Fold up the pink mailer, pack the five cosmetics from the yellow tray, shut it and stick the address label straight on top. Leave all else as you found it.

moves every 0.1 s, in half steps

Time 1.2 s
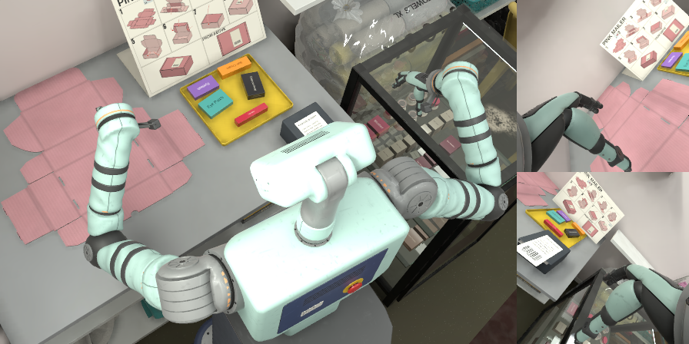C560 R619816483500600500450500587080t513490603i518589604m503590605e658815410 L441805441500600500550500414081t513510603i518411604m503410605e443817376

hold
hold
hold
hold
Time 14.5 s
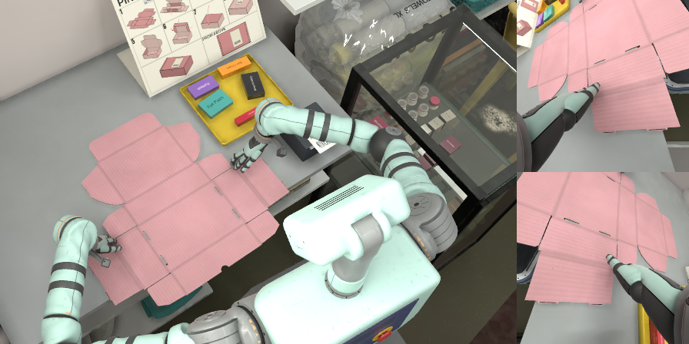C560 R532865462546589501411546498023t546587562i522618584m504628585e603814446 L429865383485589457472454415025t547413563i523379581m505372587e433806311

L513502498m509498497
Rm502505494
Rm502502498
Rm503502499 Lm508497496
Le510526507
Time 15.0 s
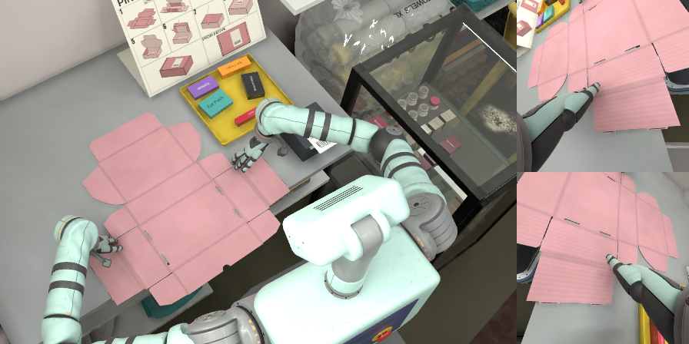C560 R532865462546589501411546498023t546587562i522618584m503628585e603814446 L429865383486589457472455415025t547413563i523379581m505372587e433806311

Rm503504496 Le520550508
Rm503503497 Lm507497496e526558510
Rm503503497 Lm507497495e527558513
Lm506497495e521540513
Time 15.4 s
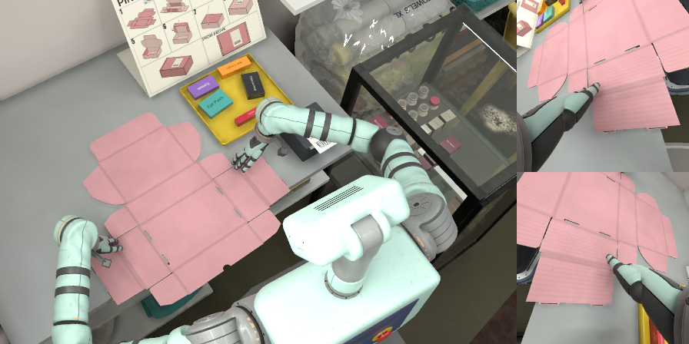C560 R532865462546589501411546498023t546587562i522618584m503628586e603814446 L429865383486589457472455415025t547413563i523379581m505372587e438817312

Rm503502498 Lm506496495
Rm504503497
Lm505496495
Lm505495493
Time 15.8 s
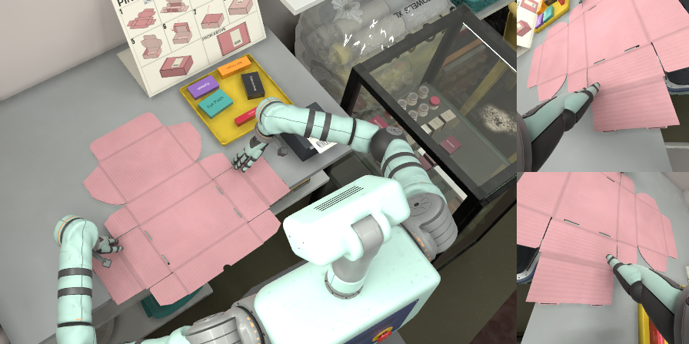C560 R532865462546589501411546498023t546587562i522618584m503628587e603814446 L429865383486589457472454416025t547413563i523379581m505371586e440819312

Rm504505493 Lm505496494
Rm504505494e499482510
Rm504504495e498462518 Lm505497494
Rm504504495e498456520 Lm505497495
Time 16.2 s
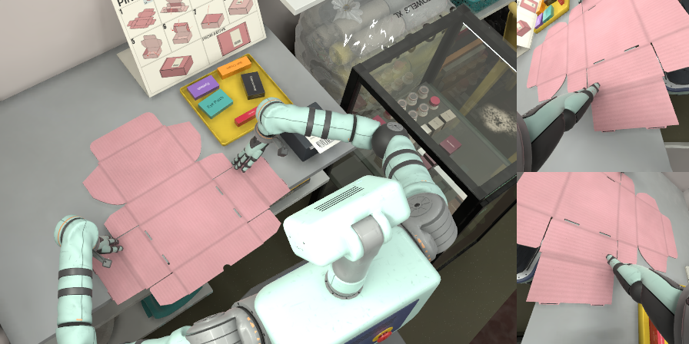C560 R533865462546589501411546498023t546587562i522618584m503628587e604810448 L430865383486589456472454416025t547413563i523379581m504371585e440819312

Rm504504494e497458518
Lm505496494
Rm505504494
Lm504495494
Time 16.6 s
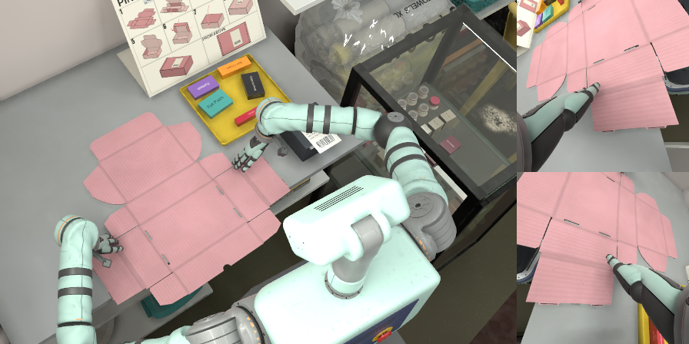C560 R532864462546589501411546498023t546587562i522619584m503627588e604805450 L430865383486589456472454416025t547413563i523379581m504371584e439819312

Rm505505493 Lm504494493
Rm505505492 Lm504497497
R501496496m505505492 L504498499m504496495
R504486495i500500499m505505491 L495488503m504497496
R504472487m505506491 L481478507
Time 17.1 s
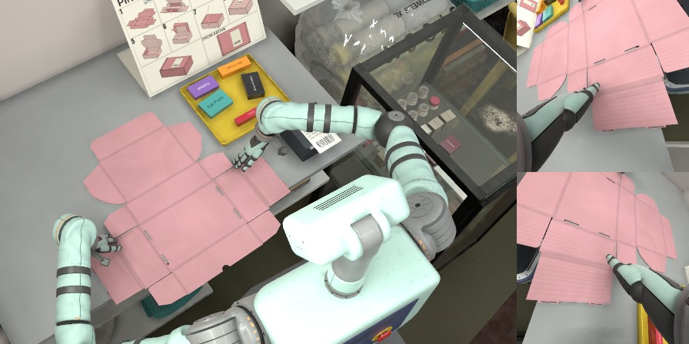C560 R533863461546589501411546498023t546587562i522618585m505628587e604804450 L428864384486589456471453416026t547413563i523379581m506370584e439819313

R508460461m504505491 L457478516504500499500
R512460428499496504500i501503496m502505491 L439488527518496495500m501498499
R512480399496492511500m498502496 L439516540541488490500m498501503
R511504378495488522500m496500499 L450540547559482487500m496503505
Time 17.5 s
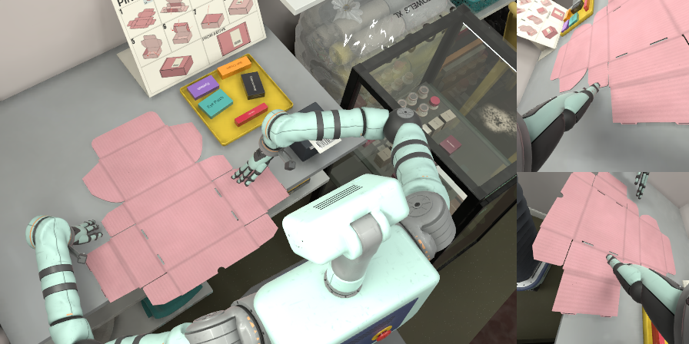C560 R534857448542591502410542495024t546587562i522617585m507631583e609802451 L417864390492595469473468409027t547413563i523379581m507368581e440820316

R508524366492484531500i500503496m496500501 L460550542560482487500
R504536365490480539500 L471546533553484491500m498501500
R502542365491478541500 L484528518535488496500
R503542369491478541500m500499501 L496512507517494499500
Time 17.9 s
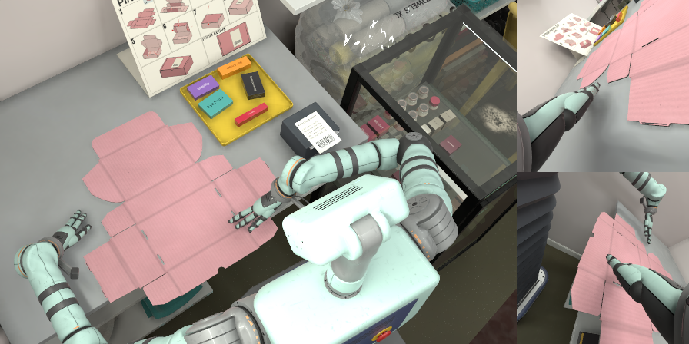C560 R533866415513599501403513478024t546587562i522618584m504631583e619816443 L411874399503600506484507402025t547413563i523379581m504372587e447830317

R503540390491482535500m500498502 L499502502m500499498
R502540419494488525500 Lm500499498
R501540456497494516500
R500538485
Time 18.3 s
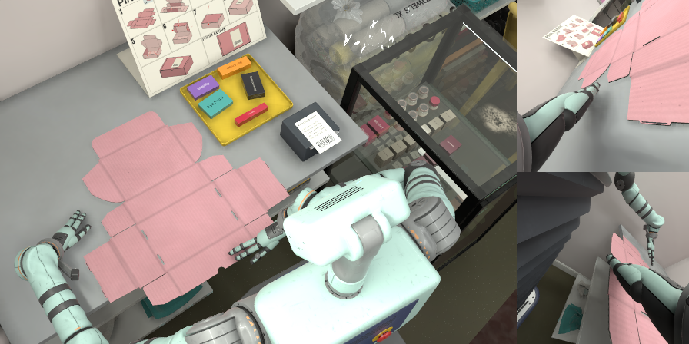C560 R533876401497600498405496470023t546587562i522618584m504629586e625830432 L410875399502600508484508402024t547413563i523379581m504373588e448831317

R498536499
R499534502 L504498501m500498497
R501526504 L512500510504500501500
R501518503 L520502525506502500500
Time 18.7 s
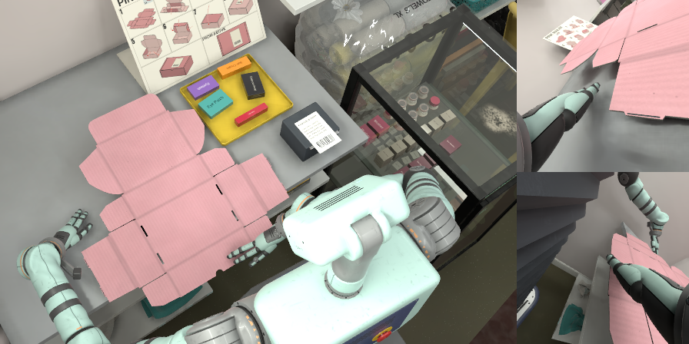C560 R532882401496600498405496470024t546587562i522618584m504630584e626832429 L411875401502600509484509402024t547413563i523379581m504373589e449832317

R502510501m500498502 L533508548511506497500
R502504501m500498503 L548512569516508496500
L552512581518508497500
Rm500497503 L549508584517510499500
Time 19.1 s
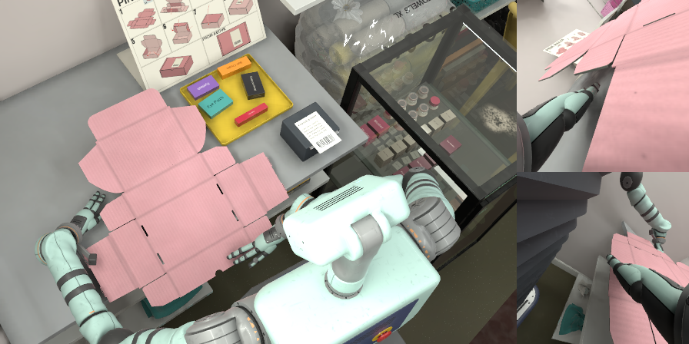C560 R532884402496600498405496470024t546587562i522618584m504630584e625833429 L421878417505598520478521405024t547413563i523379581m504373589e453835326

R503496499m500497503 L539500583513514500500
R503492499 L528494578510514501500
R503484499 L518494556508512502500
R501472498m499498502 L511494533
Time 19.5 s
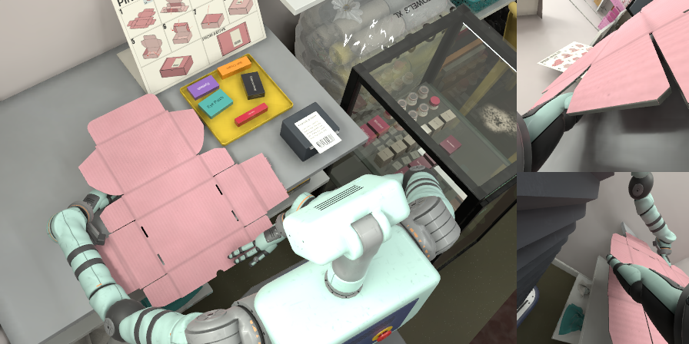C560 R532881401496600498405496470023t546587562i522618584m505629586e626832430 L427878432507596526469527409024t547413563i523379581m504373589e455833341

R494458506 L505494512502502501500
R484448518m499500501 L502494501
R468440530493508496500m500501499
R455438536484520491500m500501499
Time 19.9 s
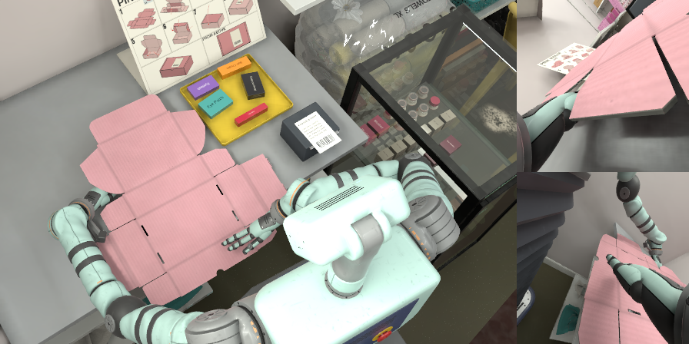C560 R527870407498600494403497475023t546587562i522618584m504628587e621827435 L427878434507596527469527409024t547413563i523379581m504373589e455832343

R450442526472536483500
R448450511461552477500m500499500
R447454502455560476500m500499500
R448456499454562473500m500503496
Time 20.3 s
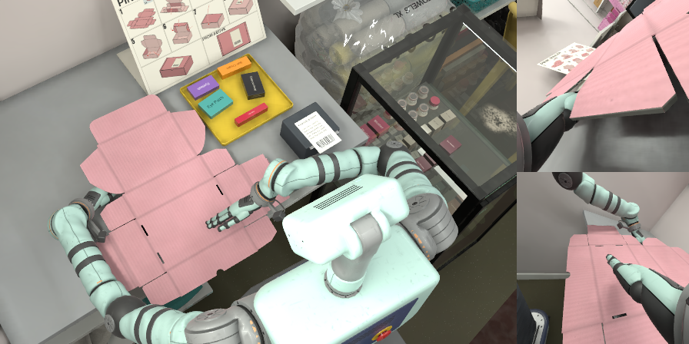C560 R515859408507593463402513513021t546587562i522618584m504624591e608823441 L427878434507596527469527409024t547413563i523379581m504373589e455832343

R450458499454562473500
R454464498454562473500
R465480498463550478500
R475498499473536485500e478508491
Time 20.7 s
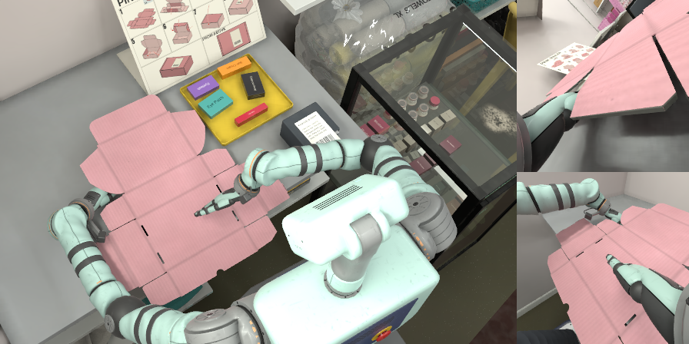C560 R505853407502576435419539543022t546587562i522618584m504626589e597819442 L427878434507596527469527409024t547413563i523379581m504373589e455832343

R488522498485520493500
R499540497496508499500
R503548499
R503548497
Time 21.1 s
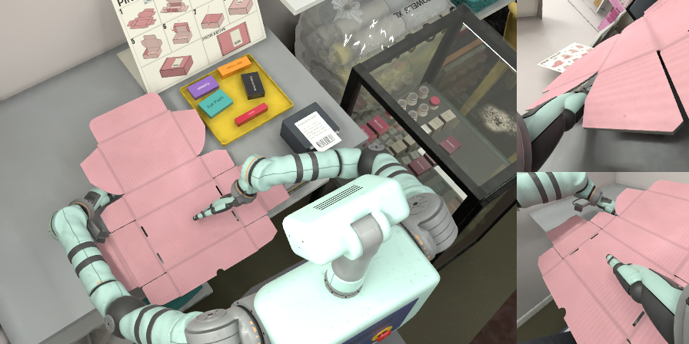C560 R504861407499573432422542546022t546587562i522618584m505627588e596824439 L427878433507596526469527409024t547413563i523379581m504373588e455832343

R503540497
R503532497
Rm496501498 Lt499499500
R501516498
